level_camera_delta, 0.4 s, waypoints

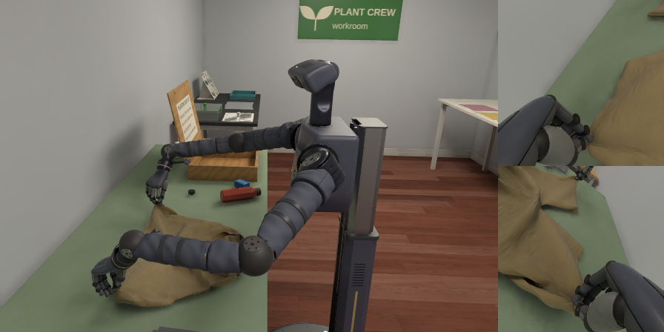R -371 720 1565, -1 100 -5, -36 -5 -93, 0, tips 15 47 121, 22 56 125, 4 54 124, -13 51 121, -28 52 109. L -372 714 956, -4 100 3, 85 5 -52, 0, tips 14 -49 121, 24 -47 124, 4 -50 125, -12 -47 121, -28 -49 109. Base. Camera 1588, 1 33 94, 100 -2 0

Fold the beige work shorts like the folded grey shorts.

R475500500499516501500t502514493i498487494m500495498r500500500l500500500 L465505485500500500500t504486493i495510495m501506497r500499500l500499500 B500500500
